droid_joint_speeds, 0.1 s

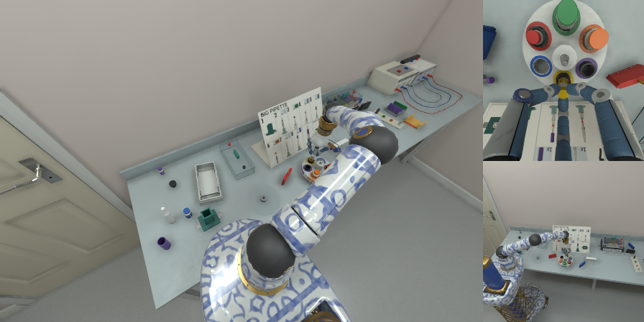R joints 87 61 47 75 -47 63 -95, 329 -503 901, 0 -1 -100, 50 87 -1, 13, tips 0 -15 146, 13 7 145, -13 7 146. Torso joints 578. Base. Camera 5 112 1596, 53 -32 -78, -52 -86 0

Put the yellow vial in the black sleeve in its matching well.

[-0.03, 0.10, -0.08, 0.00, -0.04, -0.12, 0.02, 1.00, 0.000, 0.000, 0.000, 0.000, 0.000, 0.000, 0.000, 0.000, 0.000, 0.000, 0.000, 0.000, 0.00]
